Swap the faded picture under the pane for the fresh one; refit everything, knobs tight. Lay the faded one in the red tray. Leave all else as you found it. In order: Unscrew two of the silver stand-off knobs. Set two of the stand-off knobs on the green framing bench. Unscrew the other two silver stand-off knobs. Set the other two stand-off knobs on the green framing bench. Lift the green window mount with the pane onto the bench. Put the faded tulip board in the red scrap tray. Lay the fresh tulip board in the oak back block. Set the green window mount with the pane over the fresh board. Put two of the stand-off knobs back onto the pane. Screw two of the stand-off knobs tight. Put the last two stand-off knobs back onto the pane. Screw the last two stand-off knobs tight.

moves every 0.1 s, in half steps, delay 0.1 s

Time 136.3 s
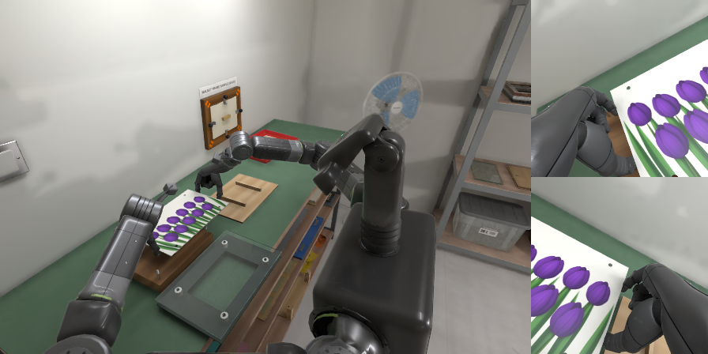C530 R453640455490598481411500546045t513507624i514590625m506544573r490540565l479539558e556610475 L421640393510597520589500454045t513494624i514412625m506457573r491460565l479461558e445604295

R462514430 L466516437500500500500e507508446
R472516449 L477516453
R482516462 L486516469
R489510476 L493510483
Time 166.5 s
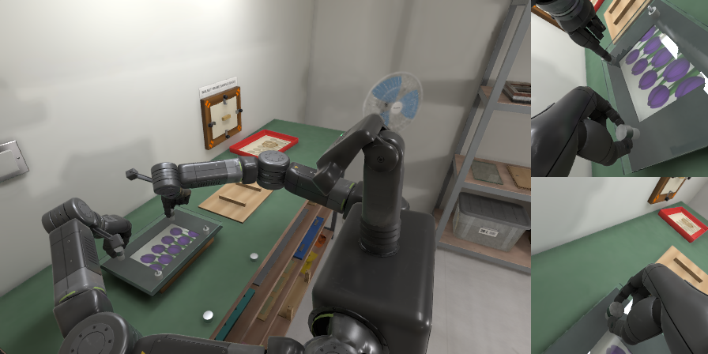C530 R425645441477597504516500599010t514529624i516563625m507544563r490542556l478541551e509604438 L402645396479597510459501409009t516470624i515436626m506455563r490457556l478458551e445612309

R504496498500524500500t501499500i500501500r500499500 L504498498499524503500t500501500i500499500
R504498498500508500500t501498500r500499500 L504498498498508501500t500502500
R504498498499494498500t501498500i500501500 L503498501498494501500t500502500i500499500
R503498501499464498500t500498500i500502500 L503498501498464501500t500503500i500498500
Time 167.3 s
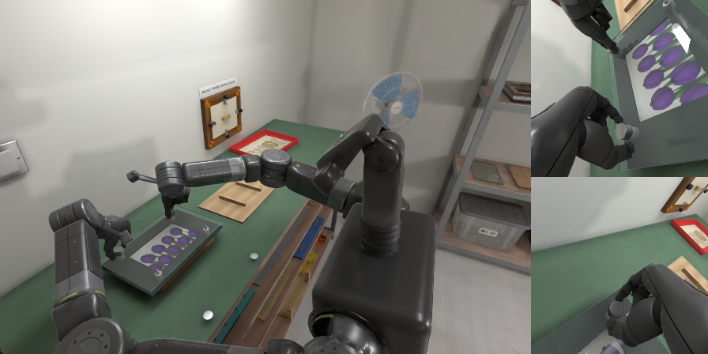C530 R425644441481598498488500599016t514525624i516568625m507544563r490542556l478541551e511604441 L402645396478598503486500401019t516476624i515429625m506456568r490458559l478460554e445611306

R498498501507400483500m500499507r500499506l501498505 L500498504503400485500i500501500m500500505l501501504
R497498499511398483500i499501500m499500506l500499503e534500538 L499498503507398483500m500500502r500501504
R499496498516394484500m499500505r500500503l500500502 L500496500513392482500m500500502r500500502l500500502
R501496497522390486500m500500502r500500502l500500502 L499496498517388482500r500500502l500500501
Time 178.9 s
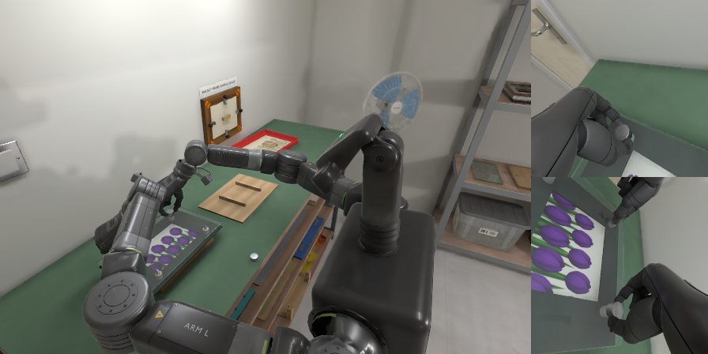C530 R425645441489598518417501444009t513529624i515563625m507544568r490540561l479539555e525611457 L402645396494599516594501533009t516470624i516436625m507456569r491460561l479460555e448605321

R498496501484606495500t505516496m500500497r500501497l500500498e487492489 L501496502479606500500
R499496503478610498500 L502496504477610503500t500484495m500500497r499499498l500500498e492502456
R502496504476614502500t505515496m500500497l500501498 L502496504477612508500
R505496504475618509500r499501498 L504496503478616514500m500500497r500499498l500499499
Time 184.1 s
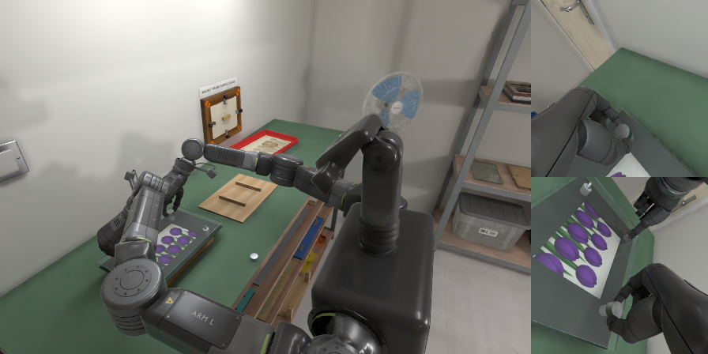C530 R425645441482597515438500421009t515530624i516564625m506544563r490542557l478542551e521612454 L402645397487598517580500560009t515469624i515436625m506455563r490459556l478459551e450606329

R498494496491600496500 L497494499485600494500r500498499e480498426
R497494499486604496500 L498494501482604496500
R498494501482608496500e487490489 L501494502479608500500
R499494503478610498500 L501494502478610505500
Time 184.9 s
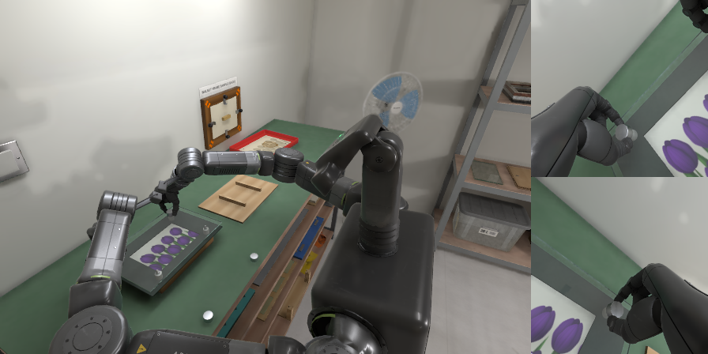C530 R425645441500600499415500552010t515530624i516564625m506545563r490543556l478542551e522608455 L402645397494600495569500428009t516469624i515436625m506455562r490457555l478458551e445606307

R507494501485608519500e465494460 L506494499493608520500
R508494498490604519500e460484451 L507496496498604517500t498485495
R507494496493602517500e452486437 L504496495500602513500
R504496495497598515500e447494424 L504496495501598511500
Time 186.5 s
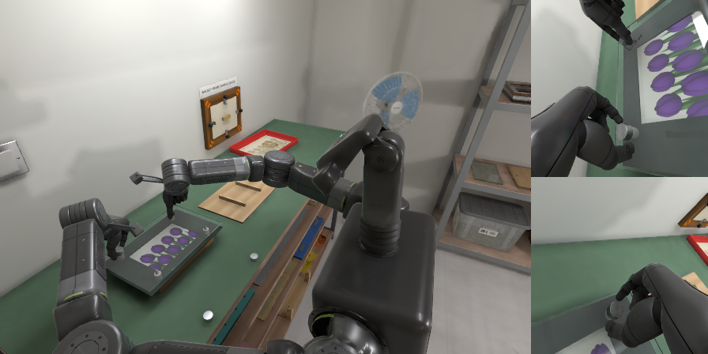C530 R425644441486599495468500595019t514523624i515570625m506543571r490540561l479539555e514606445 L402645396480598499506500400019t516476624i515430625m506456569r490460560l479461555e445610305

R497498499511398483500r500501503l500501503e531498536 L496496502507396483500m500500502r500500502l500500503
R498498496518394483500m500500502r500500502l501500502 L498496501513392482500m500500502r500500502
R501496497523390488500r500500502 L499496498517388482500l500500502
R502498495525386491500 L501496497524386485500m500500502r500500502
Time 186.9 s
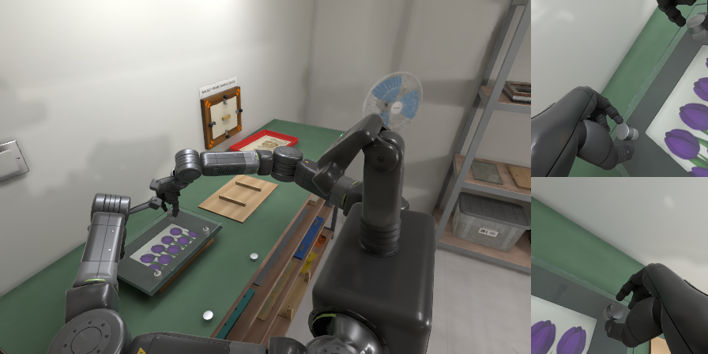C530 R425645441499600498419500559019t515523624i515571625m506543573r490541565l478540559e521606453 L402645397493600494563500422019t515477624i515430625m506456571r490460563l478461558e445606306

R504498495525386496500 L500496496526384488500m500500502r500500502
R505498497523388501500e515514515 L503496496526388493500m500500502
R506496499521392505500 L504498495523392497500
R507498501515394506500 L505498497520394503500e516496567
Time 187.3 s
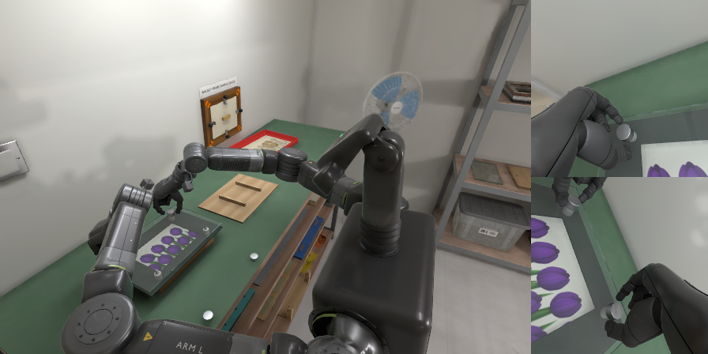C530 R425644441496599516403500476019t515523624i515570625m506543574r490541566l479539559e525609457 L402644396500599511600501498019t515477624i515430625m506457574r490460566l478461559e446606312

R506500499510396506500 L506500499516396505500
R504498500506400506500t500504500i500496500 L506498499513402507500t500495500i500505500
R504498500505410504500 L506500499507412505500
R504496500502434504500t500504500i500496500 L506498499504434503500t500495500i500506500
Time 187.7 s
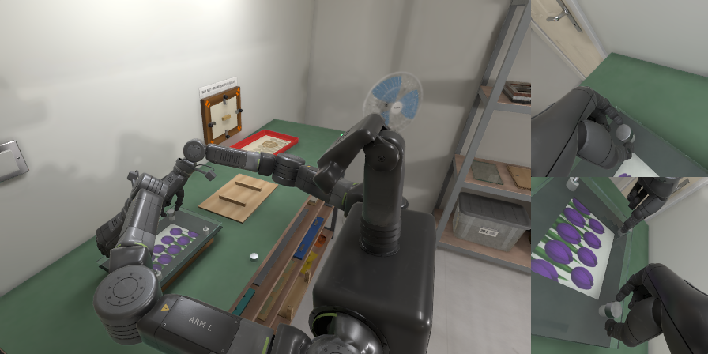C530 R425644441481597514440500420016t515525624i515569625m506543574r490541566l479539559e523613455 L402644397486597517578501562015t515474624i515432626m506457574r490460566l478461559e449606326

R504496498501466502500t500504500i500496500 L506498499501466502500t499496500i500506500
Ri500496500 Lt500496500i500501500
R503498496502498499500t500504500i500501500 L503498496500498500500t501496499i501506498
Rt500504499i500496499 Lt501490497i502512496m500500497r500500497l501500498
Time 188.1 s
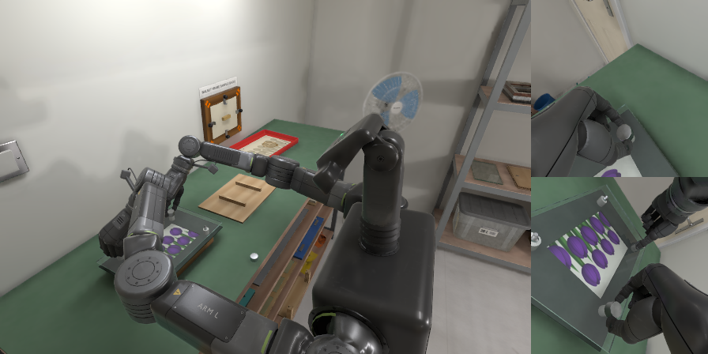C530 R425644441478597510459500409012t515528624i515566626m506543574r490541566l479539559e518612450 L402644397481597514563501578011t515471625i515434626m506456574r490460566l478461559e453606335

Rt501510497i502489497m500500497r500500497l500500498 Lt501485495i502517494
R501496497500504500500t501515495i502485495 L502498499500506500500i502515495m500500497r500500497l501500497
R503496496500528500500i502486496m500500497r500500497l501500497 L501498497499528498500t501484495i502516495m500500497r500500497e486496471
R503498496500554500500t501515496i502486496m500500497r500500497 L499498498498554496500m500500497r500500497l501500498
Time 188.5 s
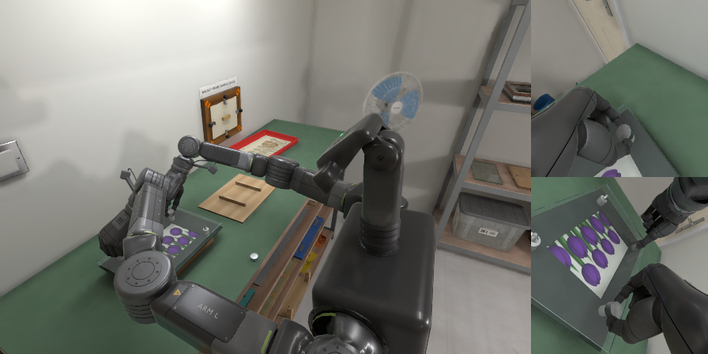C530 R425645441479597510457500410009t515529624i516564625m507543571r490541563l479539558e517612450 L402645397482597515564501576009t515470624i515436625m507456571r490460563l479461557e453606335

R500498496499578498500m500500497l501501498e541498542 L498498496495578496500t501486496m500500497r500500497l500500498
R498498496495592496500m500500497r500500497l500500498 L499498498490592494500
R498496496491598496500 L497496499485598494500m500500497r500499497l500500498e480496426
R496496497486602496500t503515496m500500497r500501497l500500498 L498496501482600496500
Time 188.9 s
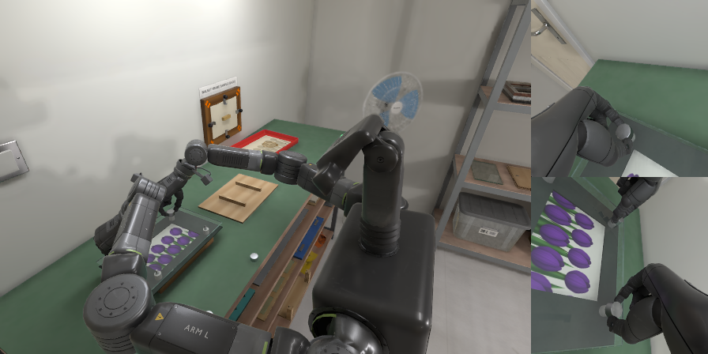C530 R425645441489598518417501444009t514530624i516564625m507543568r490540560l479540555e524612457 L402645396494599516595500533009t516470624i515436625m507456567r490460559l479460554e448606321

R497496499482604496500 L499496503479604500500m500500497l500499498
R498498501478606498500m500500497r500501498l500501498 L502498504477606503500m500500497r499499498
R501496502476610502500 L505498504478610510500e494504464
R501496502474610507500m500501498r500501498l500501498 L506498503480610513500
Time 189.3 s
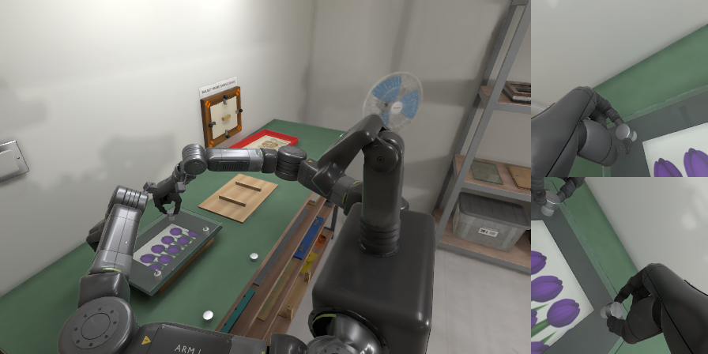C530 R425645441500599511400500503009t515529624i516563625m507544565r490541558l479540553e524607457 L402645397501600504596500471009t516470624i515436625m507456564r490459557l479460552e445606310

R504496503477608512500e475490475 L507498501482608517500m500499499r500498499l500499499
R505498502479610516500 L509498500484608518500
R506496499484598516500 L508498498491596516500
R506496499489582513500 L508498498494582515500
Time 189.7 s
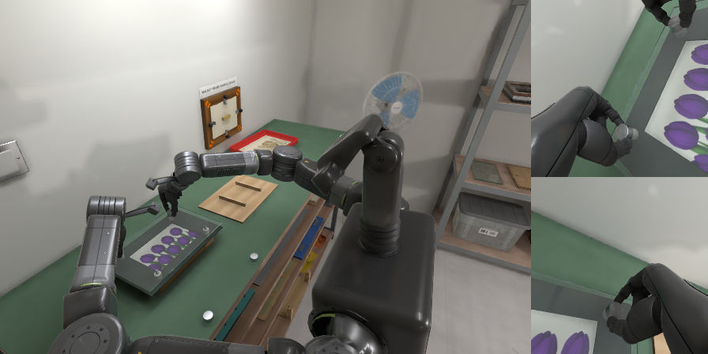C530 R425645441493600495435500576010t514529624i516563625m507545563r490542556l478541551e520606453 L402645397487599494543500410009t515469624i515436625m507455562r490457556l478459551e445608305

R505496497492566511500e473496467 L506498499497564511500
R504496498496552509500t504515496i501489497r499501500l500501500 L505498497499552507500t500488496i502515495
R504496498497536506500t502507499i500495499 L505498497500536504500t500494499i501507499
R504496498497522504500t501500500i501500500r500499500l500499500 L505498497501522502500t499500500i500499500
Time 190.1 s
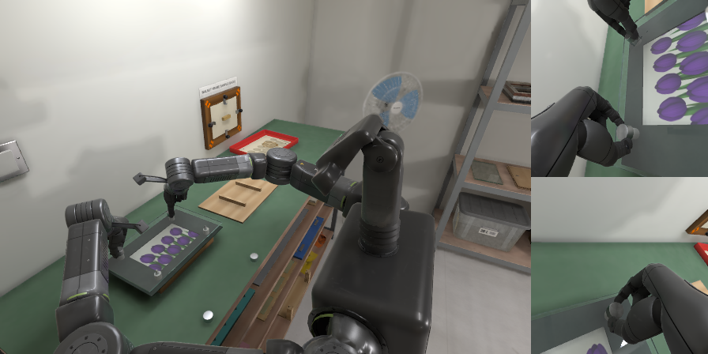C530 R425645441483599495471500596010t513529624i516564625m507545563r490543556l478542551e516605448 L402645397479598500503501400009t516470624i515435625m507455562r490457556l478458551e444611304

R504496498498512501500t501499500i501501500r501499500l500499500 Lt500501500
R504498498499504498500t501498500i500501500 L504498500t500502500i500499500
R502498499502480495500t501498500i500501500 L503496501499486498500t500502500i500499500e499488503
R500498500503450489500t500496500i500503500 L501496502500462496500t500504500i500497500
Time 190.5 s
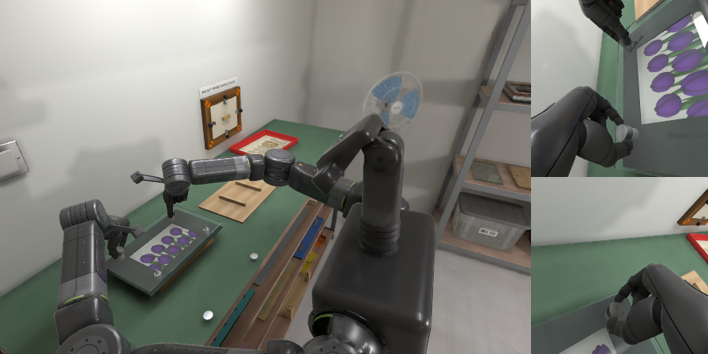C530 R425644441483598496477500597014t513527624i516566626m507544563r491542556l478541551e514605446 L402645397479598502497501400013t516472624i515433626m507455562r490457556l478458551e444612304

R501498502508418485500 L501496502500438491500t500504500i501496499m500501505r500502504l500501501
R500498500511396483500m500500502r500500501l501500501e535500540 L501498502502422487500i500498499m500501506r500501504l501502505
R499498498517384482500t501499500i499501500m500499506r499499504l501498503 L500498500506414485500t500502500i500499500m500500506r500502507l500501504
R498496496522382486500i499501500m500498507l501499505 L498496501510410485500m499500506r500501504l500501503
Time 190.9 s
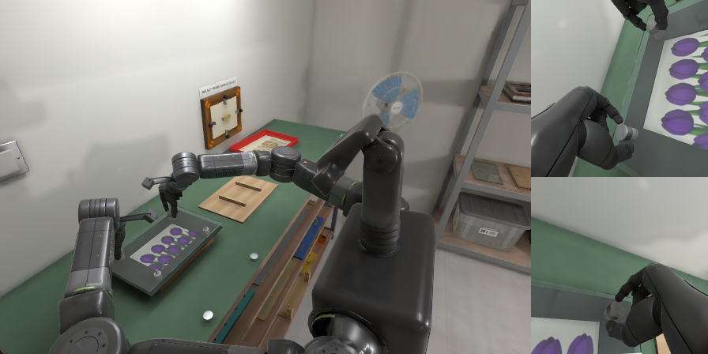C530 R425645441494600495435500576018t513524624i516569626m507544563r491542556l478541551e519606452 L402645397485599495532500405017t515475624i515430625m507456566r490458559l478460553e444608304

R502498495522392490500m500499507r500499506 L497496499513418486500m499500505r500499503l500500502
R503498496520408496500t501500500m500500502l500500502e516508516 L499498498512430489500m500501504r500500502
R504498498515438499500m500500502r500500504l500500502 L501498497508452493500i500501500m500500502r500500502l501500502
R502498499507472501500m499500502 L502496499
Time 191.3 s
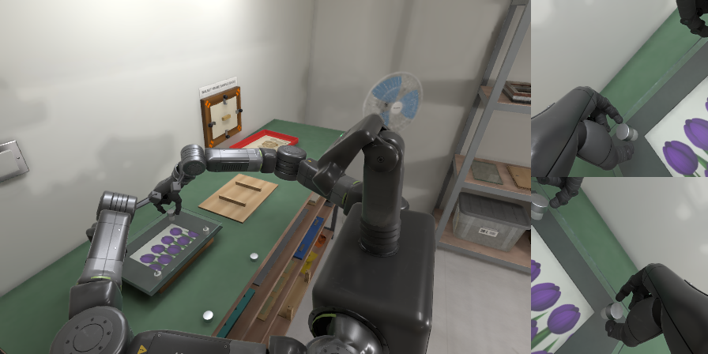C530 R425644441501599510400500506018t515524624i515570626m507543571r491540563l478540556e524607456 L402645397497600498580501440018t515476624i515429626m506457573r490459564l478460557e445606307

Rr500500502l500500502 Lr500501501l500500502
Rm500501502l500500502 Lm500500501r500501501
Rr500500501 Ll500500501
Lr500500501
hold
R504500500 L504498500
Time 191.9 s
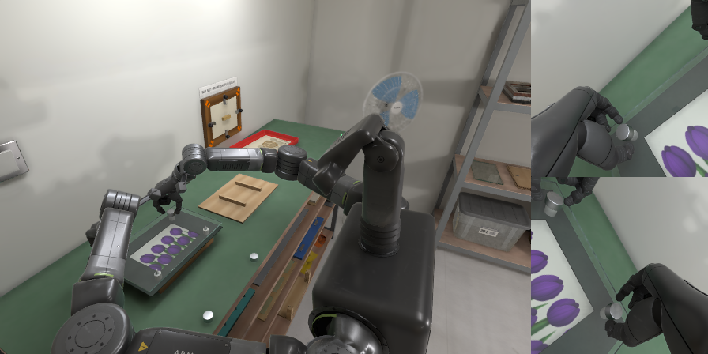C530 R425645441500599512400500500018t515524624i515570626m507543574r490540566l478540559e524607457 L402645397498600498583501444018t515476624i515429626m506457574r490460566l478461559e445606308

hold
hold
R502498499
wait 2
R502498499500502500500t500504500i500495500 L500498500499502498500t500497500i500505500
Rt500505500i500494500 L499498503t500496500i500506500
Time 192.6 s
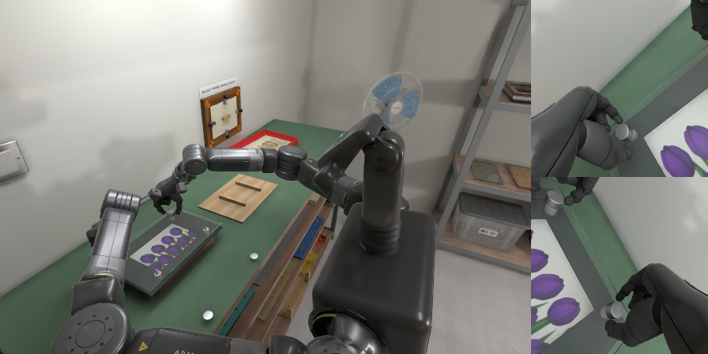C530 R425645441500599512400500500018t515524624i515570626m507543574r490540566l478540559e525607457 L402645397498600498583501444018t515476624i515429626m506457574r490460566l478461559e445606308

R502498499499502498500t500505500i500494500 L499498503500502500500t500496500i500506500
Rt500505500i500494500 Lt499496500i500506500
R502498499t500499500i500493500 Lt499499500i500506500
Rt501504499i501494498 Lt500497499i501505498
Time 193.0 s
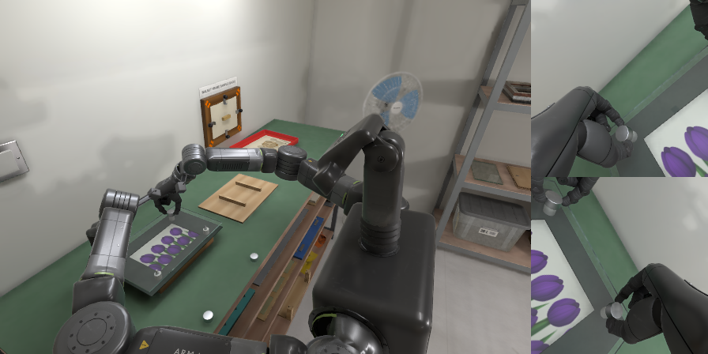C530 R425645441501599512400501501012t515528625i515565626m507543574r490540566l478540559e524607457 L402645397498600498582500443012t515473624i515436626m506457574r490460566l478461559e445606308

Rt501513496i502487495m500500498r500500498l501500499 Lt501489497i502512496m500500498r500500498l501500499
R502498499500502500500t502522493i503481492m500500497r500500497l501500497 L504498498500502500500t502481494i503519493m500500497r500500497l501500497
R504498498498512501500t502523492i504480492m500500497 L504496498498512501500t502479493i503520492m500500497r500500497
R502496499494524501500m500500497r500500497l501500498 L504496498495524503500i504521492m500500497r500500497l501500497
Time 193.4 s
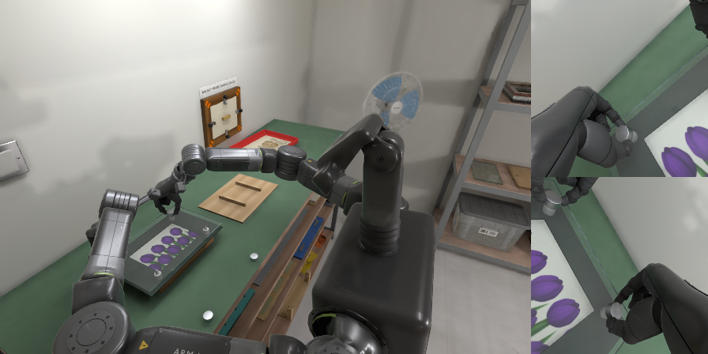C530 R425645441501599511400501502010t515528624i515562625m507544572r490540564l479540558e524607457 L402645397498600498582500443009t515471624i515438625m506457573r490460564l479461558e445606308

R503496501492538502500t503522493m500500497r500500497l500500498 L504496500494538506500m500500497r500500497e499498494
R502496499489548501500m500500497l500500498 L505496502493548508500m500500497r500500497l500500498
R502496499490548503500m500500497r500500497l500500498 L507496501493548508500t500480494m500500497r500500497l500500498
R503496501490540503500 L506496499495540507500
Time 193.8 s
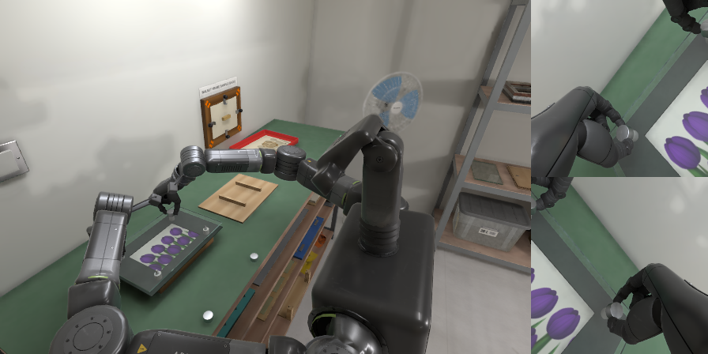C530 R425645441502600506403500525009t513529624i518561625m507544569r491540561l479540555e523607456 L401645397494600495567500426009t517471624i516438625m506456569r490460561l479460555e445606306

R503496501495524503500t507520494i500483494m500500497r500501497l500501498 L504496500497524504500m500500497r500499497l500499498
Rt509522493i501481493m500500497l500501498 L504496500
Rm500500497 Lm500500497
Ri503481493m500501498r499501499l500501499 Lm500499498r499499499l500499499
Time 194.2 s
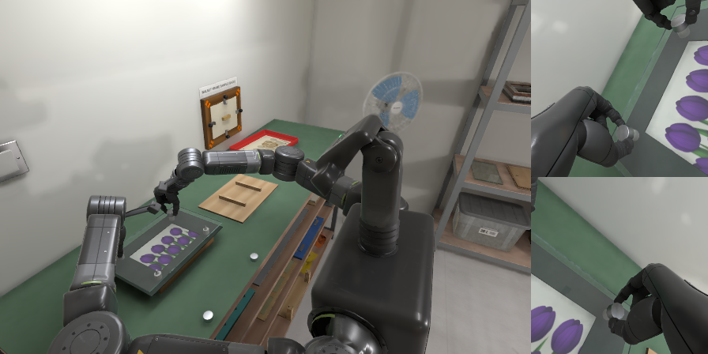C530 R425645441501600501409500542009t512529624i515561625m507544565r491541557l479541552e522607455 L402645397489599494552500415009t517471624i516438625m506456566r490459557l479460552e445607305

Rl500501499
hold
Rt508522493r500501499 Lt499480493m500499499r500498499
R504494500
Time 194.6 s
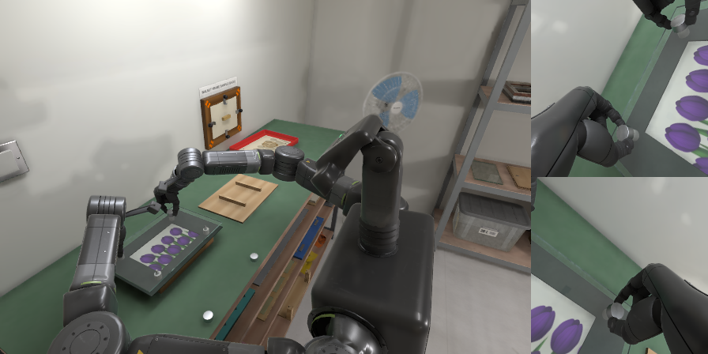C530 R425645441501600502409500542010t513529624i515561625m507545563r490542557l478542551e522607455 L402645397490599494552500415009t517471624i516438625m507455564r490459557l478459551e445607305

hold
hold
hold
R502494499500496500500t503511497i502490497 L504496500500498500500t499490497i501511497
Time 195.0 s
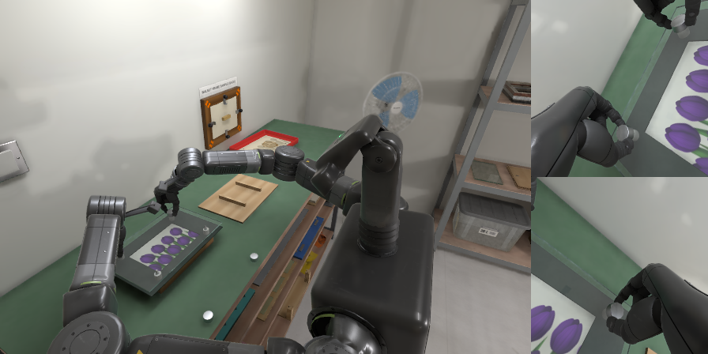C530 R425645441501600502409500542010t515529624i515562625m507545563r490542556l478542551e522607455 L402645397490599494552500415010t517471624i516438625m507455563r490457556l478459551e445607305

R502494499500494500500t499500500i500499500 L504496500500494500500t500501500i500501500
R504494498500494500500t500499500i500501500 Li500499500
R504494500t500499500i500501500e499492498 Lt500501500i500499500
R503486501t500499500i500501500 L502486499t500502500i500499500
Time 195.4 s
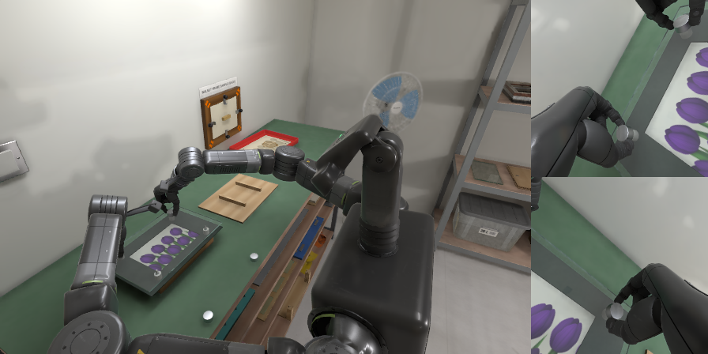C530 R425645441501600502408500539013t515527625i515564626m507545563r490542556l478542551e522607455 L402645397490599494555500416012t517472624i516436626m507455563r490457556l478459551e445607305

R503474501t500498500i500501500 L502474499t500503500i500498500
R504468498t500493499i500507499m500498503r500500503l500499503 L502466499t499506500i500493499m500501504r500502503l500501502
R502470499t500495500m500497505r500499504 L502470499m500502507r500503504l500502505
R502480499m500499508r500497504l501498506 L502480499t499503500m500502507r500502506
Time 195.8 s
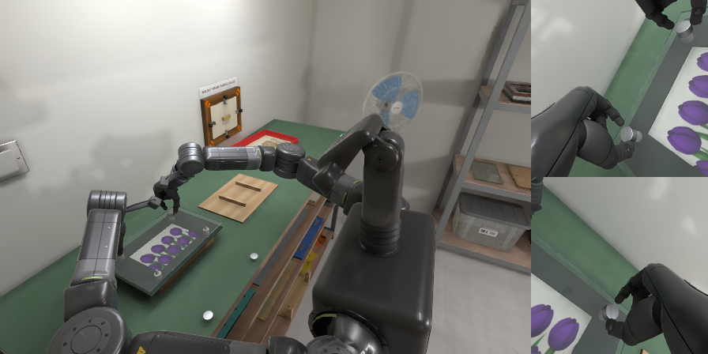C530 R425641441501600502408500539017t515524624i515567625m507544564r490542557l478541552e523604455 L402641397490599494554500416017t517476624i516432626m507455564r490458557l478459552e445605306

Rr500499505 Lt499501500i499499500m500500506
Ri500501501m499501505l500500503 Lm500500504l501500502
Rr500501503l500500502 Lm500500503r500500502
Rm500501502r500500502 Lr500500502l500500502
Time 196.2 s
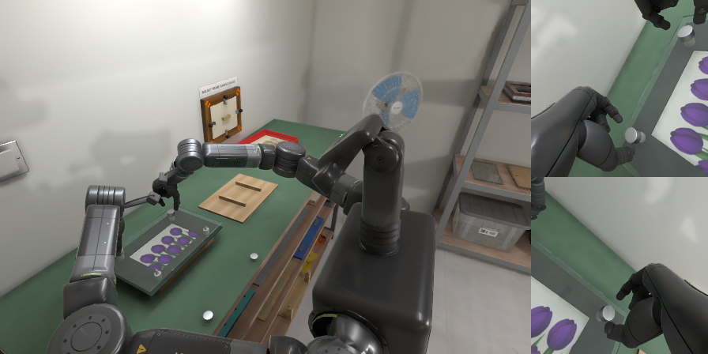C530 R425639441501600502408500539022t515521625i515572625m506543572r490541563l479540557e522603455 L402639397490599494554500416022t516479624i515428625m507456572r490460562l478461557e445604306

Rr500500502 Lr500500502l500500502
Rm500500501l501500501 Lr500500502
R500498500r500500501
Rl500500501
hold
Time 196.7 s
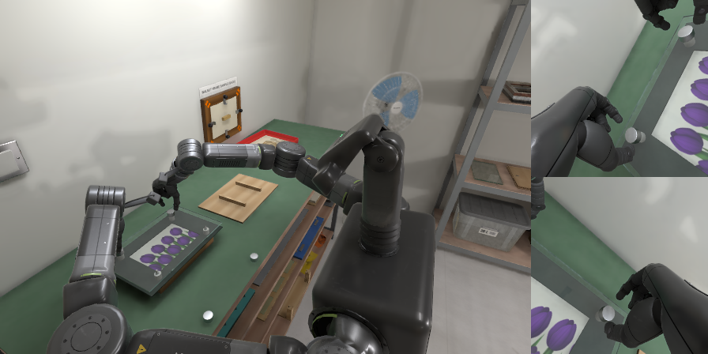C530 R425639441501600502408500539022t515521625i515573626m506543574r490541566l479539559e522603455 L402639397490599494554500416022t515479624i515428625m507457574r490460566l478461559e445604306

hold
R517496493500496500500 L514494492
R533492485500492500500 L532492483499502498500
R560490472500486500500 L557490467501506497500
R584492459498478501500 L582492453503510496500e499498435
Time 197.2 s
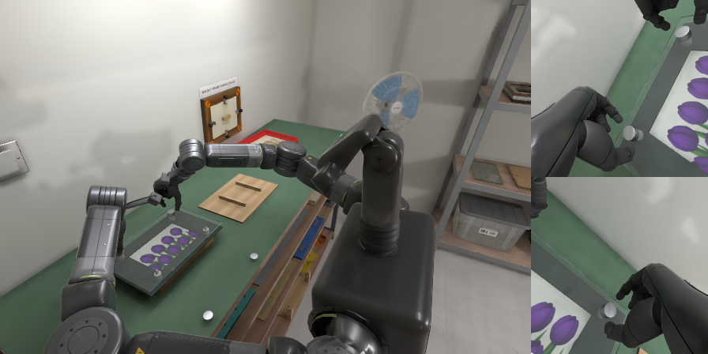C530 R427639440501600502407500536022t515521625i515573626m506543574r490541566l478539560e524603456 L404639396490599494554500416022t515479624i515428625m507457574r490460566l478461559e445604304

R603496451498472501500 L598496442503512496500e502500419
R614500445497470499500e572504549 L608500439502514495500e505504417
R618506445499468498500 L611506437503514494500e509508425
R617506443499468498500 L611508437502512492500
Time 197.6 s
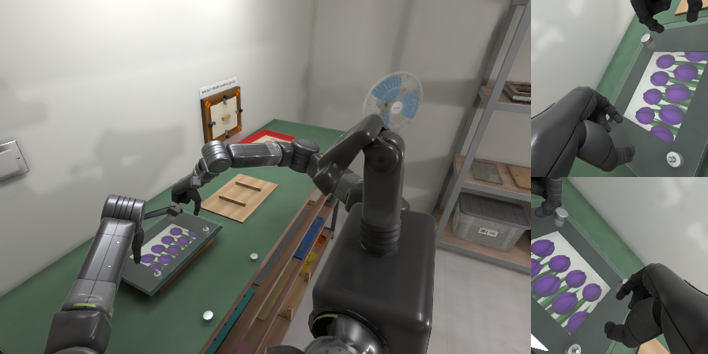C530 R445638431500600501402500520022t515521625i515573626m506543574r490541566l478539560e537604466 L422638386492600496548500412022t515479624i515428625m507457574r490460566l478461559e445604289

R615516444499468498500 L611516435501512493500
R614524445499470498500 L609524436501514493500
R610536447499470498500 L606534440502514495500
R610542447497470499500e562520521 L604542441502512495500e522518440
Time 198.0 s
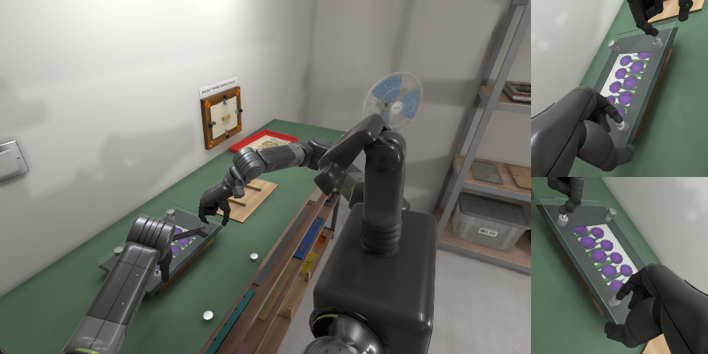C530 R468641420500600501400500499022t515521625i515573626m506543574r490541566l478539560e550607473 L443641373495600498540500408022t515479624i515428625m507457574r490460566l478461559e448607274

R605544450497472499500 L599544444501512493500e522514445
R596540455499474498500 L592540448501512493500
R574532464499480498500 L571530459
R552522474499486498500 L548522471500506496500
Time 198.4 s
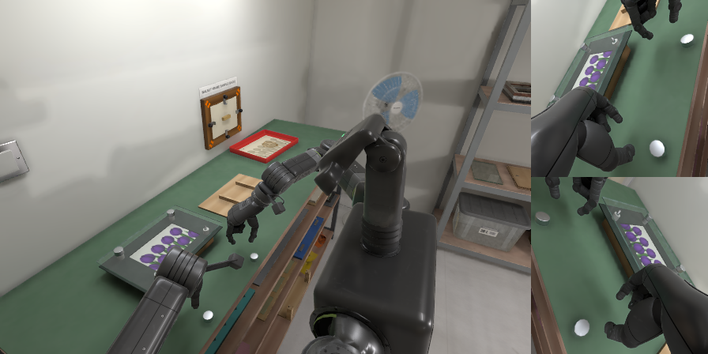C530 R488649410499600501402499480022t515521625i515573626m506543574r490541566l478539560e562610477 L463649362499600500532500405022t515479624i515428625m507457574r490460566l478461559e452610263

R527510487499492498500 L525510487
hold
hold
hold
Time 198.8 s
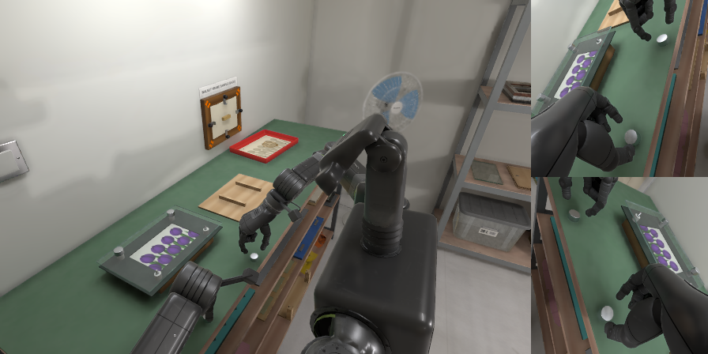C530 R495653407500600500404500474022t515521625i515573626m506543574r490541566l478539560e565612477 L470653359501600500530500405022t515479624i515428625m507457574r490460566l478461559e454612260

hold
hold
L500498500
hold
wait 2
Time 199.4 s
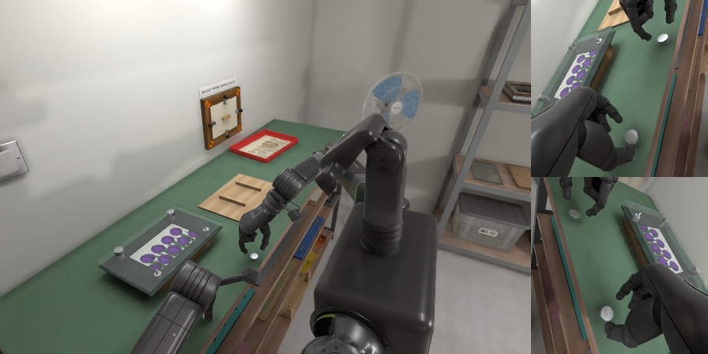C530 R495652407500600500404500474022t515521625i515573626m506543574r490541566l478539560e565612477 L469653359501600500530500405022t515479624i515428625m507457574r490460566l478461559e454612260

R502502499 L501502497
R502508499 L501508497
R502518499 L501516497
R502524499 L501522497501500502500
R502526499 L502526499
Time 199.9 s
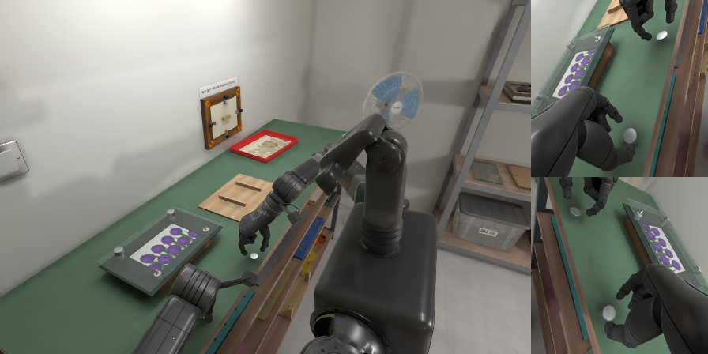C530 R495655407500600500404500474022t515521625i515573626m506543574r490541566l478539560e565613477 L469655358501600500530500404022t515479624i515428625m507457574r490460566l478461559e454613259

R503524501t500504500i499496500 L502524499t500498500i500502500
R503518501t500506500i499494500 L502518499t500495500i500504500
R500510500i500493500 L502512499i500504500
R502504499t500505500i500493500 Lt499496500i500504500
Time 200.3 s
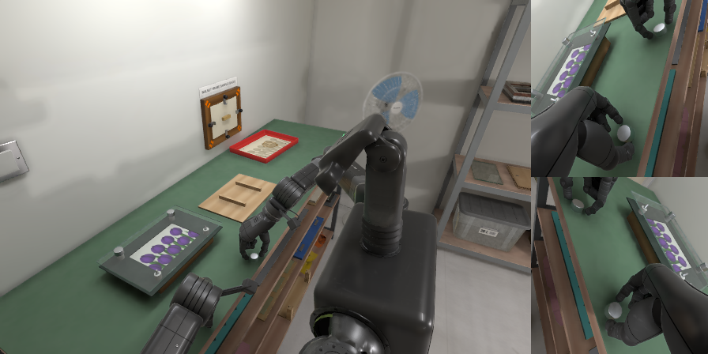C530 R495660407500600500404500474016t515525625i515568626m506543574r490541566l478539560e566616477 L469660358500600500530500404017t516476624i515430625m507457574r490460566l478461559e455615259

Rt500505500i500493500 Lt499497500i500504500
Rt500505500i501493500 Lt500497500i500504500
Rt501503499i501494498 Lt500496500i500504500
R502500499t501508498i502491497m500500498r500500498l501500498 Lt500496500i500505500
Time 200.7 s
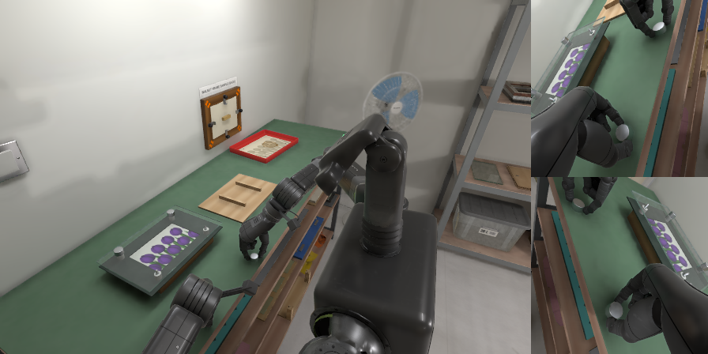C530 R495660407500600500404500474011t515528625i515563627m506543574r490541566l478539560e566616477 L469660358500600500530500404012t515472624i515434625m507457574r490460566l478461559e455616259

Rt501513496i502488495m500500497r500500497 Lt500498499i500503499
Ri501489496m500500497l501500497 Lt501494498i501507498m500500498r500500498l501500499
Rm500500497r500500497 Lt501489497i502511497m500500497r500500497l501500497
Rt502511497m500500497r500500497l500500498 Li502510497m500500497r500500497
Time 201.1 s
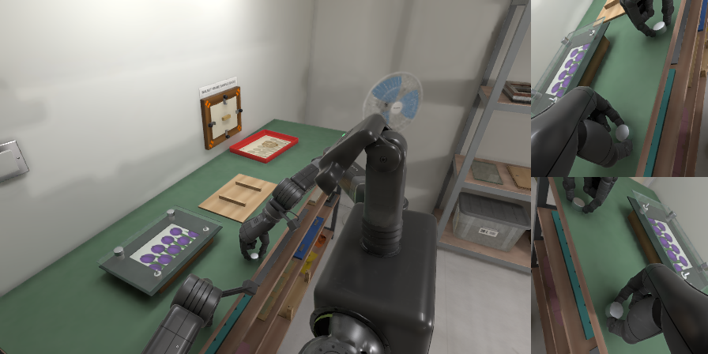C530 R495660407500600500404500474010t515528624i515562625m506544571r490541563l479539557e566616477 L469660358500600500530500404010t515471624i515436625m507457573r490460565l479461558e455616259

R500494500m500500497r500500497l500500498 L500494500t501489497m500500497r500500497l501500497
R498486501 L500488500500496500500i501510497m500500497r500500497
R491478505500494500500t501512497m500500497r500500497l500501498 L493478504500484500500m500500497r500500497l500500498
R481470508500486500500 L483470511500468500500m500500497r500500497l500500498
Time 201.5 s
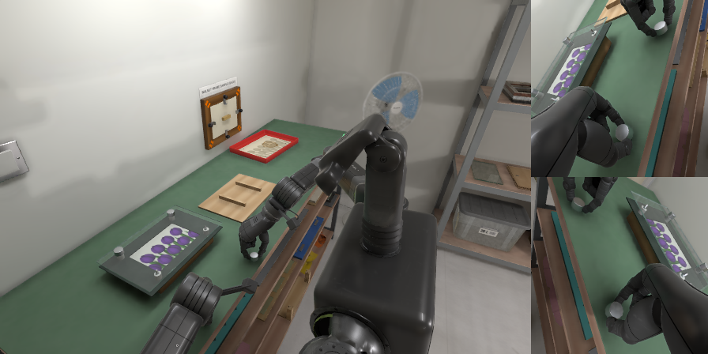C530 R495659407500600500404500473010t515528624i515562625m506544568r490540560l479540555e566616477 L469659359500600500531500405009t515470624i515437625m507457569r490460561l479461555e454615259

R469466514498478501500m500500497r500501497l500501498 L469464519500446500500e476478547
R456466519498470501500 L460464526498426501500m500500497r500499498l500499498e466472575
R447470524500464500500m500501498l500501498 L451466531498412501500e463472595
R444470526501462502500m500501498r499501499 L448466535500406500500e467472607
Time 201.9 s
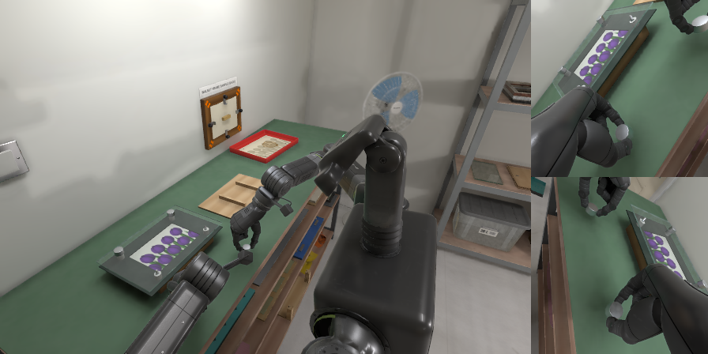C530 R488653410500600500409500458010t515528624i515562625m506544565r490541557l478541552e565614477 L462653362500600500566500425009t515470624i515437625m507456565r490459558l479460552e450612268

R444472526500462500500 L447468533500406500500m500499498r499499499l500499499e475472609
R444470526500460500500 L449466532498404501500e484450613
R445470525501460502500 L451468531498406501500e498418606
R445470525499460503500 L449468532499404503500r500499499l500499499e512398602
